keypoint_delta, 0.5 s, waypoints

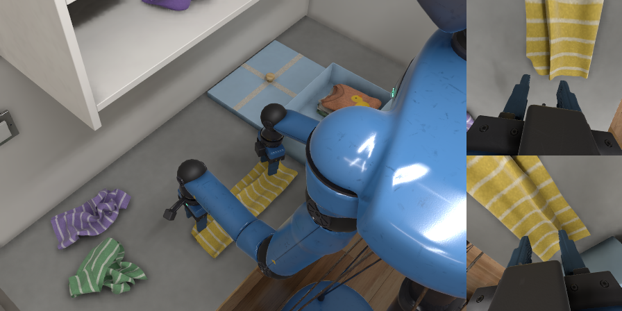R 129 1252 936, 1 100 1, -37 0 93, 44. L -88 1247 734, 0 100 0, 59 0 -81, 44. Base. Camera 1333, 1 79 61, 100 -1 0

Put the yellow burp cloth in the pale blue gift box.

R483505433465500495533500502 L498497514483500491516501509 B500500500
